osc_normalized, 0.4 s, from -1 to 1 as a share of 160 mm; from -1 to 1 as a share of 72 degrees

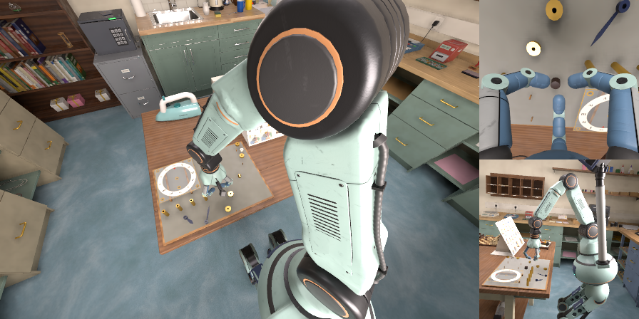R 339 150 85, 0 -1 -100, 44 90 -1, 28, tips 0 -22 133, 19 11 133, -19 11 133. Base. Head -24 55. Camera 41 180 679, 52 -23 -82, -41 -91 0

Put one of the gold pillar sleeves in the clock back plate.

[-0.029, 0.297, -0.084, 0.000, 0.000, 0.000, 0.61, 0.000, 0.000, 0.000, 0.000, 0.000, 0.000, 0.000, 0.000, 0.000, 0.000, 0.000, 0.000, 0.000, 0.000]
